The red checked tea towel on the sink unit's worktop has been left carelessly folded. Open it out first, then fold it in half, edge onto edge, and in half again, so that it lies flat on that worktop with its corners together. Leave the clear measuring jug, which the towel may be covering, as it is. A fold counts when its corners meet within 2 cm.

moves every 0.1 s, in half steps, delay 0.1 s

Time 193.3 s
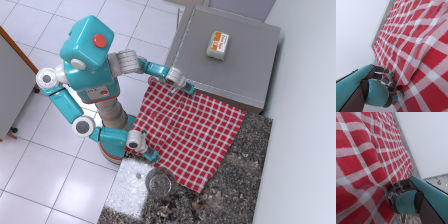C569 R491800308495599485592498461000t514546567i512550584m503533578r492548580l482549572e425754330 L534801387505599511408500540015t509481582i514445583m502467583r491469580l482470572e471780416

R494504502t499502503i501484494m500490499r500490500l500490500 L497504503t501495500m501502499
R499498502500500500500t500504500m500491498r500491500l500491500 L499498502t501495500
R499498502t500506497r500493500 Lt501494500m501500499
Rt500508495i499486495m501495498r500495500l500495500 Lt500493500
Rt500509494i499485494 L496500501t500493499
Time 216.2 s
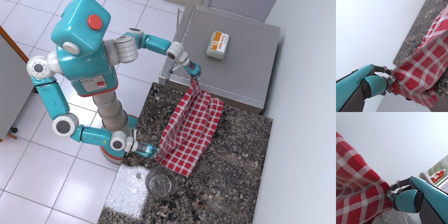C569 R490777310555583490579445474000t515538576i513543583m504522578r491529580l482530572e404746329 L532777395523597489418525551000t515457578i516449583m504478579r492465580l482464572e459749431

R429550527502500506500 L429552529496494516500e458454529
R463522515r500499500 L463524517496496509500
Ri500476489
hold
hold
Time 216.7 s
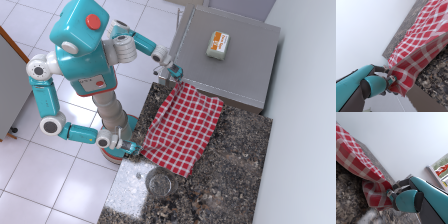C569 R478787314551585491581448473000t515538576i513543583m504521578r491529580l482530572e396750331 L520787399515598487415520548000t515457577i516449583m504478579r492465580l482464572e453743435

hold
hold
hold
hold
R488504501498502501500 L487504504499500504500e500490506
R480510504498504499500 L475510507498500507500e498478513
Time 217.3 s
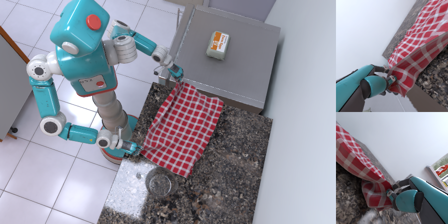C569 R478787314551585491581448473000t515538576i513543583m504521578r491529580l482530572e395751332 L520787399515598487415519548000t515457577i516449583m504478579r492465580l482464572e453742435

R473516506497506497500 L465514510496498509500e494472516
R467520507495506497500 L460516512495496512500e491472513
R465520508496506499500 L457518510494496514500e488478508
R465520508496506499500 L457520510494498516500e484488501
R466520505 L459520510495500520500e480498495
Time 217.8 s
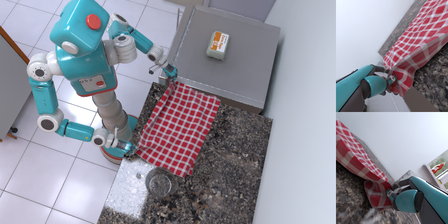C569 R472791315552584486579446471000t515538576i513543583m504521578r491528580l482530572e390755337 L511790401507599484412513546000t515457577i516449583m504478579r492465580l482464572e451736438

R466520505498504501500 L460520512494500523500e482500495
R471516506498504501500 L465516510495500520500e486500496
R476512505498504501500 L473512508496500516500e491500496
R487506504 L485506504496500509500
R494502502
